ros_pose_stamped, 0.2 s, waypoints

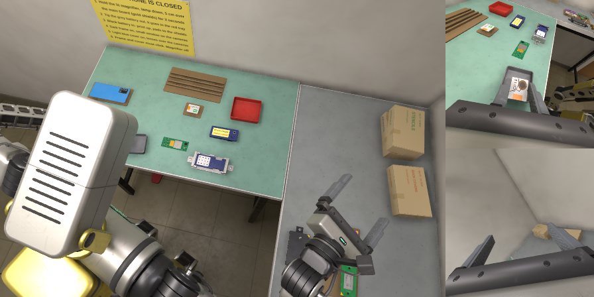R 419 -438 451, 98 -16 -7, -17 -92 -35, 110. L 305 289 64, 45 -66 -60, -83 -56 0, 35. Base. Camera 140 -277 1038, 33 22 -92, 58 -82 1
right_pose: {position: {x: 0.4187, y: -0.4376, z: 0.4514}, orientation: {x: -0.707, y: 0.188, z: -0.679, w: 0.067}}
right_gripper: {position: 0.1100}
left_pose: {position: {x: 0.3053, y: 0.2890, z: 0.0636}, orientation: {x: 0.790, y: -0.418, z: 0.396, w: 0.210}}
left_gripper: {position: 0.0351}
base: {forward: 0.0000, left: 0.0000, turn_left: 0.000}

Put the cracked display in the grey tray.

right_pose: {position: {x: 0.4181, y: -0.4385, z: 0.4506}, orientation: {x: -0.707, y: 0.188, z: -0.679, w: 0.067}}
left_pose: {position: {x: 0.3193, y: 0.2703, z: 0.0519}, orientation: {x: 0.790, y: -0.419, z: 0.396, w: 0.210}}
left_gripper: {position: 0.0321}
base: {forward: -0.0002, left: 0.0000, turn_left: 0.000}
